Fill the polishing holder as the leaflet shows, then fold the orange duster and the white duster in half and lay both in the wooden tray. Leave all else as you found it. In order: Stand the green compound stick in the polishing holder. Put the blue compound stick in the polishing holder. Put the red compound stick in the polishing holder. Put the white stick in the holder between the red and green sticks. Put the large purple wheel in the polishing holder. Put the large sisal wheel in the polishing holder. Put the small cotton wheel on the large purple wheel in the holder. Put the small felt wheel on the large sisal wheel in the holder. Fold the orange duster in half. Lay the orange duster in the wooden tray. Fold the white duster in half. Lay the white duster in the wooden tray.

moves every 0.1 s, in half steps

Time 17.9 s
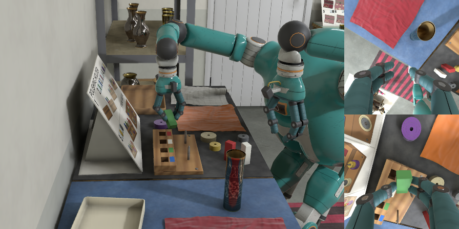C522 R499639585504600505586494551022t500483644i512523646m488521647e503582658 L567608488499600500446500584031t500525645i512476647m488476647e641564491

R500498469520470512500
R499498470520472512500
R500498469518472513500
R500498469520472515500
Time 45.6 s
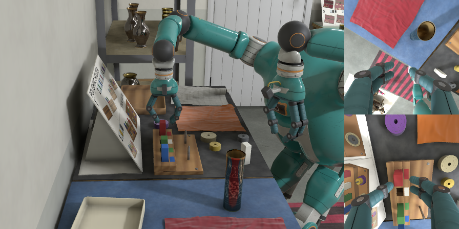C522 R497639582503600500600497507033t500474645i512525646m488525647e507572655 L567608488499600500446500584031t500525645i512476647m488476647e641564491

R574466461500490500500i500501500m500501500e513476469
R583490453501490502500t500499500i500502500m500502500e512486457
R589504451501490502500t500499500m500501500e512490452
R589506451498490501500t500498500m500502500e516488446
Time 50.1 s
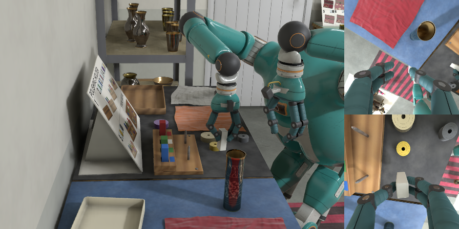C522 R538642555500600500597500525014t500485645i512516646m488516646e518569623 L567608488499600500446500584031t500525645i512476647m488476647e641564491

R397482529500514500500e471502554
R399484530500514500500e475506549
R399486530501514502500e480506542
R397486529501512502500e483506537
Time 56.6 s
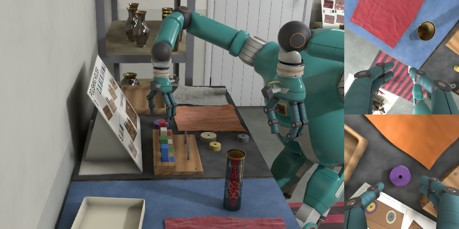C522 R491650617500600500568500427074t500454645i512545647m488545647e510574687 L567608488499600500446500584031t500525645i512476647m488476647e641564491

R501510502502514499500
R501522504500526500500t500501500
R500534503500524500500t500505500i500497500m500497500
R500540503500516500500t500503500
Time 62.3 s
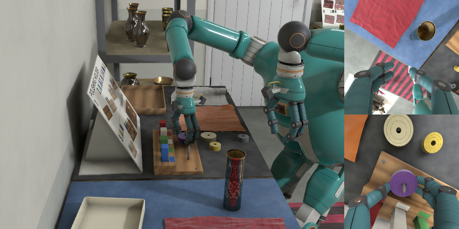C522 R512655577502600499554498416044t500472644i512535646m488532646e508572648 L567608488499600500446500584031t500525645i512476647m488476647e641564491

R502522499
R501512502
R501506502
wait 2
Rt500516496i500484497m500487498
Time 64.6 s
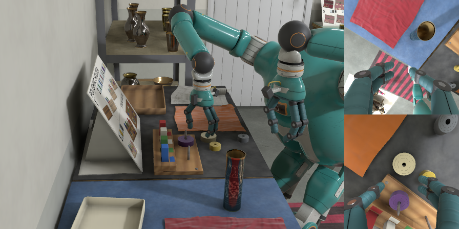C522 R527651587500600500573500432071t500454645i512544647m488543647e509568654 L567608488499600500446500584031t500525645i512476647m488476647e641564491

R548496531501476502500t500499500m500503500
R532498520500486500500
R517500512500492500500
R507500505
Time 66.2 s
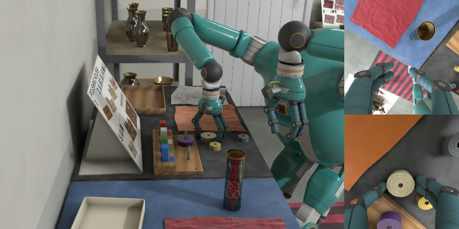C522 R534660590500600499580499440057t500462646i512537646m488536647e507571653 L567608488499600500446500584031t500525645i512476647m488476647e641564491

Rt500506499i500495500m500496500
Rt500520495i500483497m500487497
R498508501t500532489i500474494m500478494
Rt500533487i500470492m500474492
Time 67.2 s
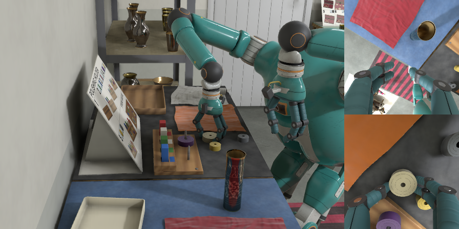C522 R534660590500600500580499440044t500470644i512534646m488530646e507571653 L567608488499600500446500584031t500525645i512476647m488476647e641564491

R492460486501506502500
R487442472501512502500i500470492m500474492
R480442449500522500500
R472452433500530500500e516480456
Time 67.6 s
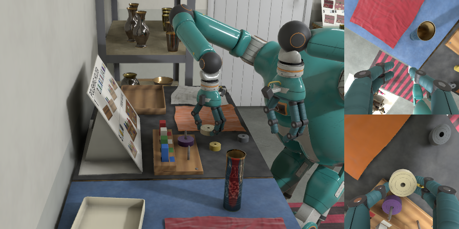C522 R531650584500600500574500433044t500470645i512534646m488530646e509567651 L567608488499600500446500584031t500525645i512476647m488476647e641564491

R468466425500534500500e516488446
R467474424500534500500t500529489i500471492m500475492e514496445
R468478425500534500500e515502442
R468478425500534500500e518504439
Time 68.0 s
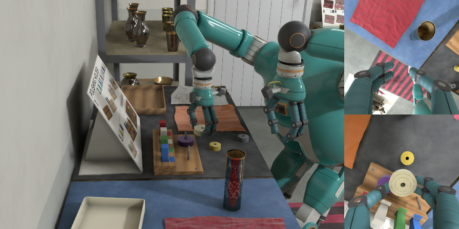C522 R524643568500600500555500416044t500470645i512534646m488530646e513566639 L567608488499600500446500584031t500525645i512476647m488476647e641564491

R468480425498534501500e521504440
R468482425498534501500
R469488430498532501500
R471500436498528501500
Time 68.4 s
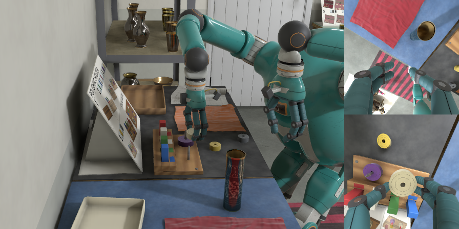C522 R517639552500600500532500405044t500470645i512534646m488530646e517568625 L567608488499600500446500584031t500525645i512476647m488476647e641564491

R480510457498518501500
R491516479500510500500
R496512495
R497504500
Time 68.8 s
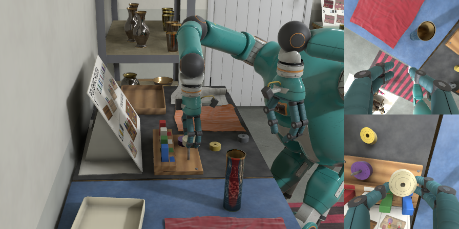C522 R515642546500600501523500403044t500470645i512534646m488530646e519572619 L567608488499600500446500584031t500525645i512476647m488476647e641564491

R500500500498500501500
hold
hold
R493500508499500498500
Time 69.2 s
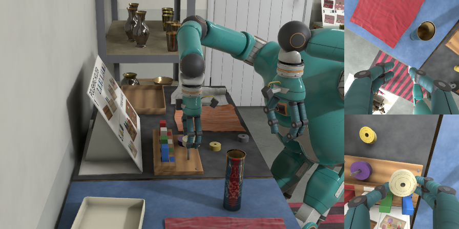C522 R515642546500600500523500403044t500470645i512534646m488530646e519572619 L567608488499600500446500584031t500525645i512476647m488476647e641564491

R490500516
R492504512499500498500
R498510504e498500504
R500514500
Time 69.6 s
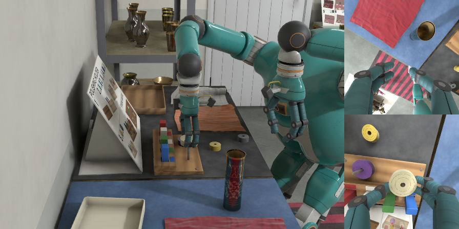C522 R513643548501600499523499403044t500470645i512534646m488530646e518572622 L567608488499600500446500584031t500525645i512476647m488476647e641564491

R500516500
R498522501
R500528500
R500536500
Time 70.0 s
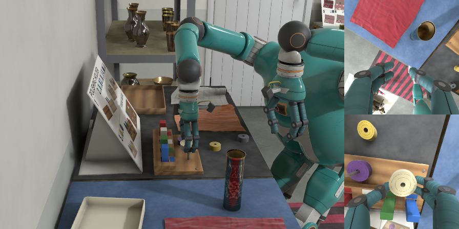C522 R513648548501600499523499403044t500470645i512534646m488530646e517574621 L567608488499600500446500584031t500525645i512476647m488476647e641564491

R500540500
R500540500e497514497
R500532500e499510496
R502522499e500506500
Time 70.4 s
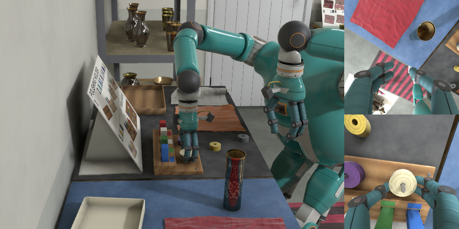C522 R513656548501600499523499403044t500470645i512534646m488530646e516577620 L567608488499600500446500584031t500525645i512476647m488476647e641564491

R500514500
hold
R500504500
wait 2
Rt500515496i500485497m500487497
Rt500500499i500499500m500499500
Rt500499500i500501500m500501500
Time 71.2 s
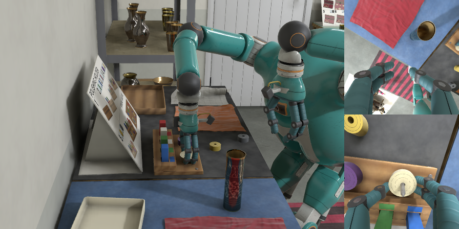C522 R513657548501600499523499403046t500469644i512534646m488530646e516578620 L567608488499600500446500584031t500525645i512476647m488476647e641564491

Rt500498500i500503500m500503500
Rt500498500i500504500m500504500
Rt500494500i500506500m500507500
Rt500492501i500507500m500508500
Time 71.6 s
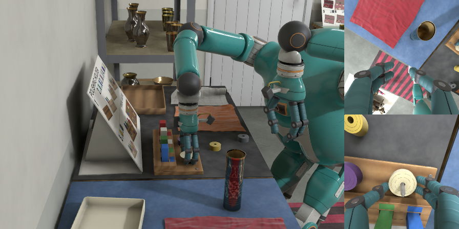C522 R513657548501600499523499403054t500465644i512538646m488535646e516578620 L567608488499600500446500584031t500525645i512476647m488476647e641564491

Rt500491501m500508500
Ri500505501m500507501
Rt500493501i500499500m500501500
R500498503t500494501i500496500
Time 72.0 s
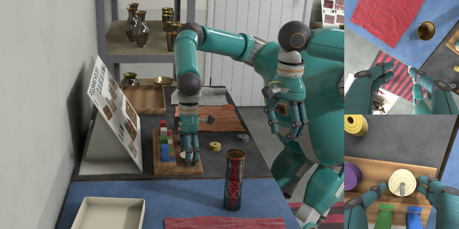C522 R513657548501600499523499403065t500459645i512543646m488541646e516578620 L567608488499600500446500584031t500525645i512476647m488476647e641564491

R500486503t500503500i500497500m500497500
R504460505499502498500t500513499i500493500m500492500
R510434510500506500500t500522497i500488499m500487499
R524426524498514501500t500499500i500499500m500499500e505446529
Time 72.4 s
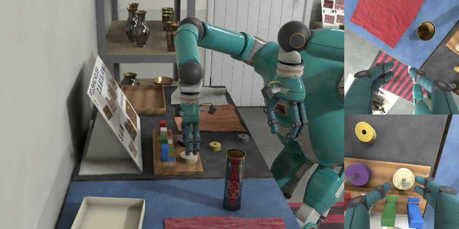C522 R515647550501600499519499402043t500472644i512534646m488532646e516574622 L567608488499600500446500584031t500525645i512476647m488476647e641564491

R541440541500526500500m500504500e505440542
R547462549500530500500i500505501e504448543
R542488546502526499500
R532502533502520499500
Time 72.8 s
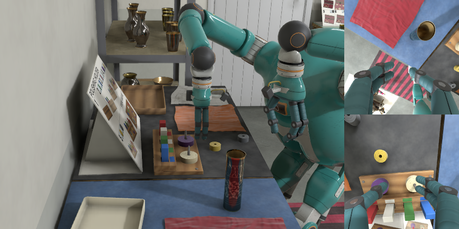C522 R524640559500600499500499400059t500461645i512538647m488537646e517563631 L567608488499600500446500584031t500525645i512476647m488476647e641564491

R522506521502514499500
R522508521500514500500t500501500i500499499m500500501
R532514533500520500500i500499499
R544522544502526499500t500503500i500498500m500498500e505480519
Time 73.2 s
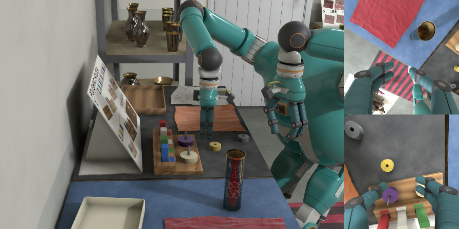C522 R530643566500600499486499401058t500462645i512537646m488538647e517561635 L567608488499600500446500584031t500525645i512476647m488476647e641564491

R550532549502530499500t500501500i500500501m500499500
R541536541502524499500
R523530525500514500500
R509520511500508500500
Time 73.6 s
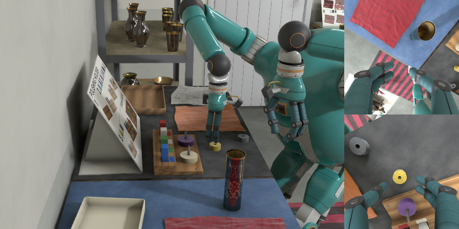C522 R537650573500600500472500404057t500463645i512537647m488537647e518558637 L567608488499600500446500584031t500525645i512476647m488476647e641564491

R505510503
hold
hold
hold
R497514500
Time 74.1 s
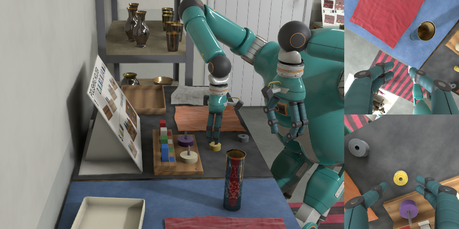C522 R538650573500600500471500404057t500463645i512537647m488537647e517558637 L567608488499600500446500584031t500525645i512476647m488476647e641564491

R496528501i500499499
R497534503t500505499i500496499m500496499
R498534501t500503500m500497500
R498530501t500506499i500495499m500495499e500508487
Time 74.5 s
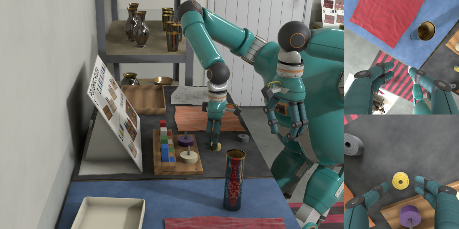C522 R537657573500600500471500404052t500465645i512535646m488535646e516562635 L567608488499600500446500584031t500525645i512476647m488476647e641564491

R500522500t500515497i500488498m500488498
R500512500t500504500i500497500m500497500
Rt500496501i500503501m500502501
R500500500t500491502
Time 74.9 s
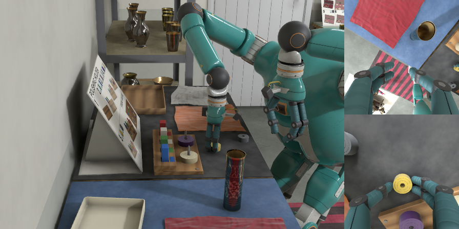C522 R537660574500600500471500404040t500472644i512529646m488529646e516563634 L567608488499600500446500584031t500525645i512476647m488476647e641564491

Rt500503501i500497501m500497501
Rt500511500i500488500m500488500
hold
Rt500506499i500495499m500494499
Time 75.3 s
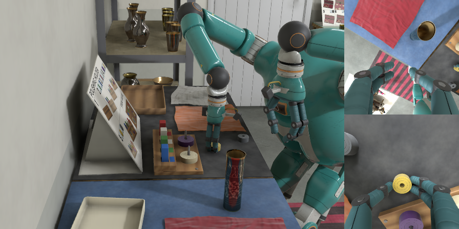C522 R537660573500600500471500404031t500475645i512525647m488523647e516562634 L567608488499600500446500584031t500525645i512476647m488476647e641564491

Rt500517494i500487496m500489496
Rt500529486i500478491m500481492
Rt500524489i500480493m500484494
Rt500522491i500479493
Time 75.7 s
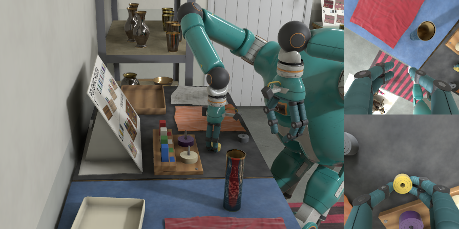C522 R537660574500600500471500404027t500478644i512525646m488521645e516562634 L567608488499600500446500584031t500525645i512476647m488476647e641564491

hold
hold
R499488498
R496474501
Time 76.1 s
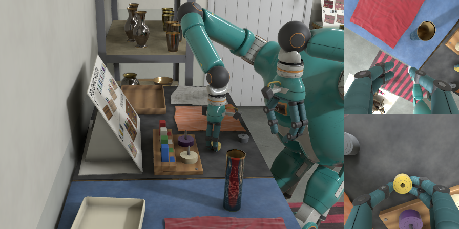C522 R537658573500600500471500404027t500478644i512525646m488521645e516562634 L567608488499600500446500584031t500525645i512476647m488476647e641564491

R484452503
R470436504
R455438505
R448450506e498490530
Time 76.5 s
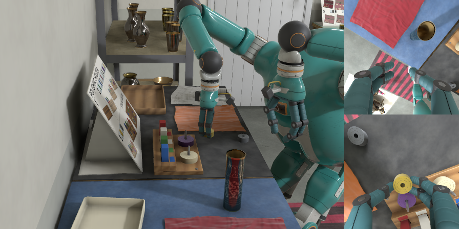C522 R530646574500600499471500404027t500478644i512525646m488521645e516559641 L567608488499600500446500584031t500525645i512476647m488476647e641564491

R457468504
R471482503
R476488502
R470488504501500502500
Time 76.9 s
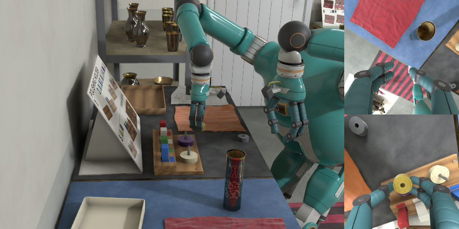C522 R523642575500600500471500404027t500478644i512525646m488521645e515558645 L567608488499600500446500584031t500525645i512476647m488476647e641564491

R454486504
R443488505
R455500505
R475512504
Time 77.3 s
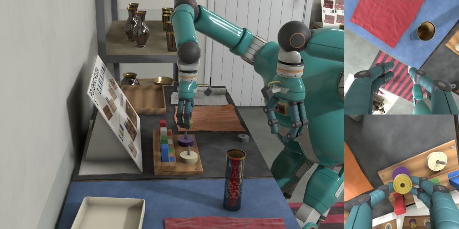C522 R513641576500600500471500404027t500478644i512525646m488521645e513560647 L567608488499600500446500584031t500525645i512476647m488476647e641564491

R490510500
R497504500
hold
hold
R503500503497500497500
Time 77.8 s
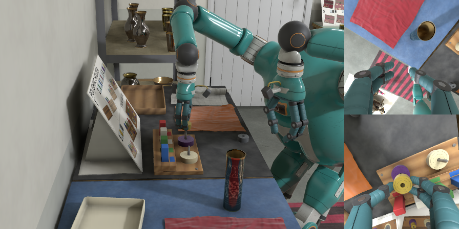C522 R512642576500600500471500404027t500478644i512525646m488521645e513561647 L567608488499600500446500584031t500525645i512476647m488476647e641564491

R503500507496500495500
R503506507e499498508
R501512504
R500514500
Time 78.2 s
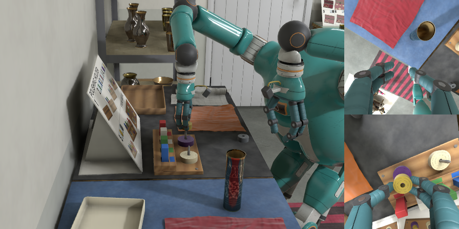C522 R513643577502600498471499404027t500478644i512525646m488521645e512561649 L567608488499600500446500584031t500525645i512476647m488476647e641564491

R500516500
R500522500
R500528500
R500532500
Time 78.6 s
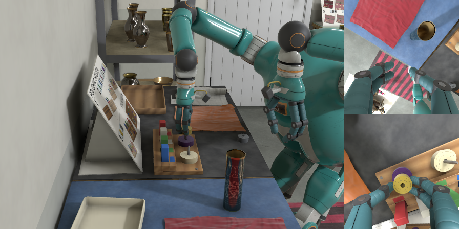C522 R513647577502600499471499404027t500478644i512525646m488521645e511564648 L567608488499600500446500584031t500525645i512476647m488476647e641564491

R500532500
R500524500
R500514500
R500506500
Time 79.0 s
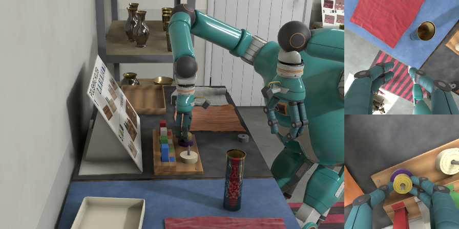C522 R513652577502600498471499404027t500478644i512525646m488521645e510566647 L567608488499600500446500584031t500525645i512476647m488476647e641564491

Rt500523491i500477492
Rt500526489i500474490m500482494
Rt500529487i500472489m500479493
Rt500523490i500477492m500483495
Rt500508497i500492498m500495498
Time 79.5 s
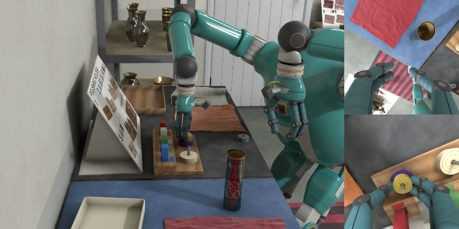C522 R513652577502600498471499404027t500478644i512524646m488520646e510566647 L567608488499600500446500584031t500525645i512476647m488476647e641564491

Rt500499500i500501500m500501500
Rt500498500i500502500m500503500
Rt500497500i500504500m500504500
Rt500497500i500505500m500505500
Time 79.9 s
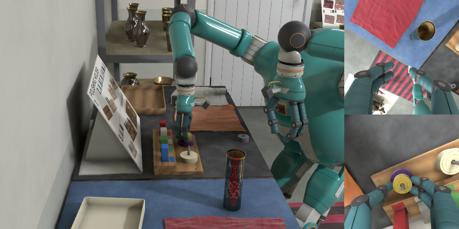C522 R513653577502600498471499404033t500475645i512527646m488523646e510566647 L567608488499600500446500584031t500525645i512476647m488476647e641564491

Rt500493500i500507500m500509500
Rt500494501i500507501m500510501
Ri500507501m500509501
Ri500503501
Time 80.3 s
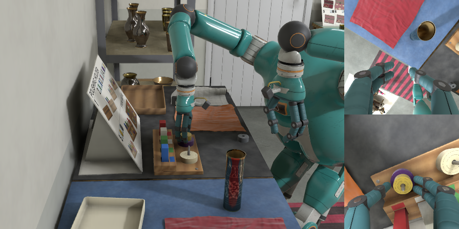C522 R513653577502600498471499404047t500468645i512534647m488533646e510566647 L567608488499600500446500584031t500525645i512476647m488476647e641564491

R500496500i500499500m500500501
R503478500i500497500m500498500e507486502
R506458501t500499500i500498500m500498500e511478507
R521440504e514468514
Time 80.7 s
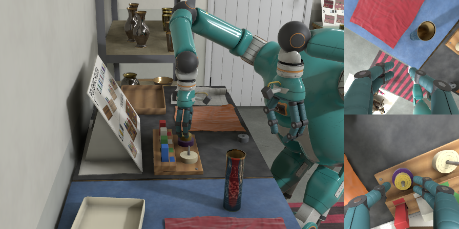C522 R514647577502600498471499404047t500468645i512532647m488532647e511564648 L567608488499600500446500584031t500525645i512476647m488476647e641564491

R542434510t500498500i500501500m500501500e518462519
R565450517e521462516
R584476522t500498500i500502500m500502500e513478510
R594494521503500500500t500498500e503494503
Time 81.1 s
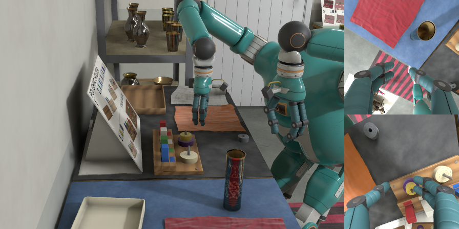C522 R529638581501600499471499404049t500466645i512533647m488533647e515556652 L567608488499600500446500584031t500525645i512476647m488476647e641564491

R594502521t500497500i500502500m500502500e501500494
R594508521t500498500e498504488
R596508523500500500500t500498500i500503500m500502500e501504482
R593514523i500502500m500502500e510494471
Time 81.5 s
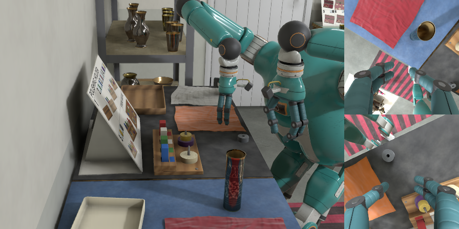C522 R549639586500600499471500404054t500464645i512535647m488535647e515557649 L567608488499600500446500584031t500525645i512476647m488476647e641564491

R590522522t500498500i500502500m500502500e513496462
R573534518e510504456
R554546513500500500500e506512454
R529542507e502514465
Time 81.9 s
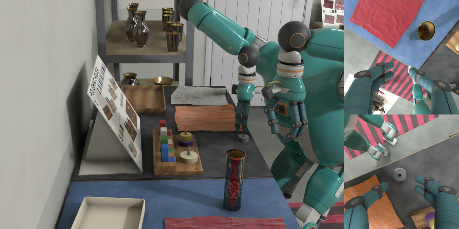C522 R564647590500600500471500404056t500462645i512536647m488536647e518557640 L567608488499600500446500584031t500525645i512476647m488476647e641564491

R510530502502500499500e499512480
R501516502
R500506500
hold
hold
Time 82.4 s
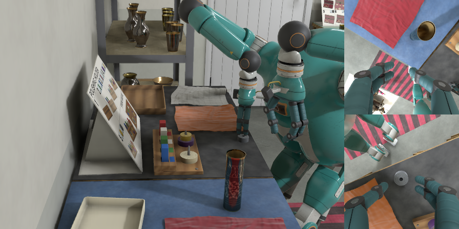C522 R564650590500600500471500404056t500462645i512536647m488536647e517558637 L567608488499600500446500584031t500525645i512476647m488476647e641564491

R497514500
R494528499i500499500
R496534501t500505500i500496500m500497500
R496532501t500503500i500497500
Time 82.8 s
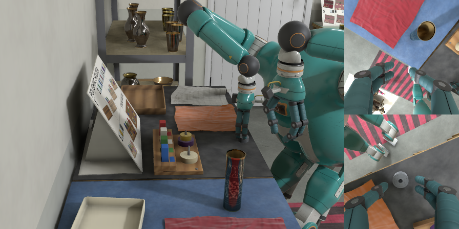C522 R563655590500600500471500404055t500463645i512535647m488536647e516561635 L567608488499600500446500584031t500525645i512476647m488476647e641564491

R498528501t500508499i500494499m500493499
R500522500t500501500i500499500m500499500
R500512500
R500504500
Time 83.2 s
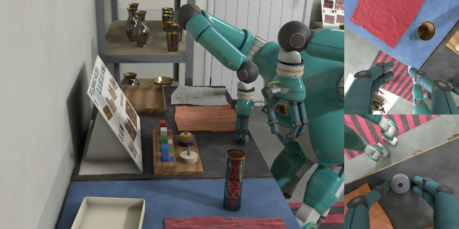C522 R563660590500600500471500404047t500467645i512532647m488532646e516564633 L567608488499600500446500584031t500525645i512476647m488476647e641564491

hold
Rt500508500i500492500m500491500
Rt500512500i500488500m500488500
Rt500512500i500488500m500488500
Rt500504499i500496499m500497499
